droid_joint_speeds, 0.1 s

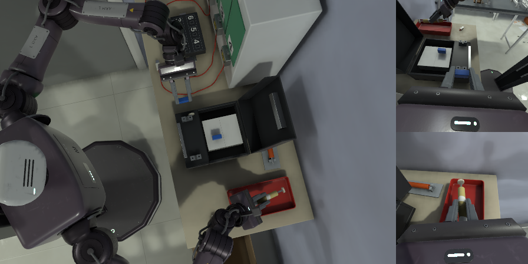R joints 87 91 -96 123 -35 -34 -67, 543 -384 64, 78 -12 -62, -15 -99 1, 17. L joints 88 40 -79 87 -68 45 -140, 492 23 148, -28 -77 -57, -94 34 0, 31. Torso joints 640. Base. Camera 361 -239 1248, 10 13 -99, 84 -54 1

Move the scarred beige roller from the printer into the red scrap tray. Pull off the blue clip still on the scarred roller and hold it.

[0.00, -0.01, 0.00, -0.01, 0.00, 0.00, 0.00, 1.00, 0.00, 0.00, 0.00, -0.01, 0.00, 0.00, -0.01, 1.00, 0.000, 0.000, 0.000, 0.00]
